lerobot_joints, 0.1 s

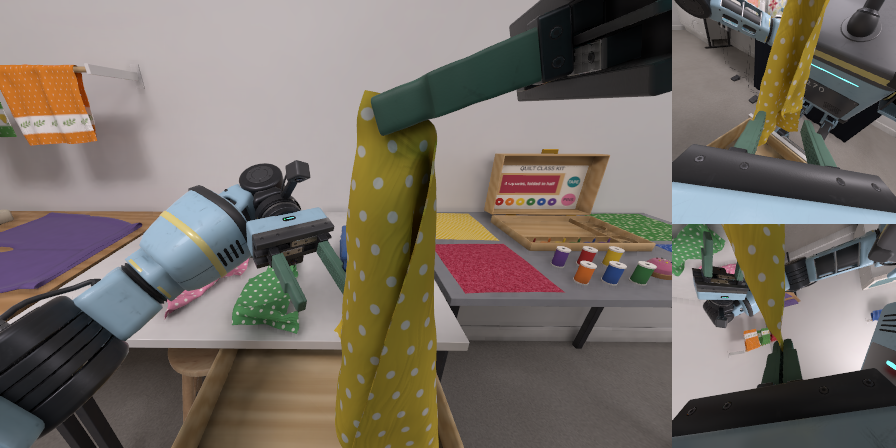R joints 137 42 -48 118 108 -60 -164, 407 -35 1201, 25 90 -35, -97 26 -1, 2. L joints 119 9 -57 54 141 -115 -75, 497 17 1003, -80 -49 -34, -52 85 0, 50. Torso joints 266. Base. Head 0 24. Camera 248 0 1201, 91 0 -41, 0 -100 0
{"right_j1.pos": 137.0, "right_j2.pos": 41.8, "right_j3.pos": -47.6, "right_j4.pos": 117.8, "right_j5.pos": 108.2, "right_j6.pos": -59.8, "right_j7.pos": -164.4, "right_grip.pos": 2, "left_j1.pos": 118.5, "left_j2.pos": 9.1, "left_j3.pos": -57.0, "left_j4.pos": 54.5, "left_j5.pos": 141.3, "left_j6.pos": -115.1, "left_j7.pos": -75.4, "left_grip.pos": 45, "t1.pos": 266.4, "forward.pos": 0.0, "left.pos": 0.0, "turn_left.pos": 0.0, "pan.pos": 0.0, "tilt.pos": 24.1}

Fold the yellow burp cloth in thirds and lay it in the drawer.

{"right_j1.pos": 137.0, "right_j2.pos": 41.8, "right_j3.pos": -47.5, "right_j4.pos": 117.8, "right_j5.pos": 108.3, "right_j6.pos": -59.9, "right_j7.pos": -164.5, "right_grip.pos": 0, "left_j1.pos": 118.5, "left_j2.pos": 9.1, "left_j3.pos": -57.0, "left_j4.pos": 54.5, "left_j5.pos": 141.3, "left_j6.pos": -115.1, "left_j7.pos": -75.4, "left_grip.pos": 45, "t1.pos": 266.4, "forward.pos": 0.2, "left.pos": -0.1, "turn_left.pos": 0.0, "pan.pos": 0.0, "tilt.pos": 24.3}
